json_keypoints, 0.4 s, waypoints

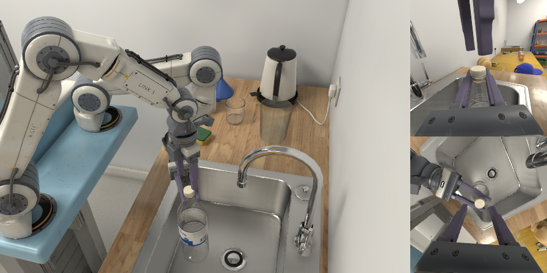R 594 49 1135, 0 0 -100, 78 -62 0, 54. L 605 33 1070, 47 -88 0, -88 -47 -1, 27. Camera 833 -587 1863, -21 73 -65, 97 25 -3
{"right": {"points": [594.5, 48.7, 1255.0, 565.5, 72.1, 1135.1, 623.4, 26.3, 1134.9]}, "left": {"points": [548.1, 138.7, 1070.4, 584.0, 21.8, 1070.0, 625.3, 43.9, 1070.3]}}

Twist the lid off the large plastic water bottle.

{"right": {"points": [596.2, 47.9, 1212.8, 569.6, 68.4, 1092.7, 622.9, 26.3, 1092.9]}, "left": {"points": [548.0, 138.6, 1070.6, 595.8, 28.0, 1070.3, 613.4, 37.4, 1070.4]}}
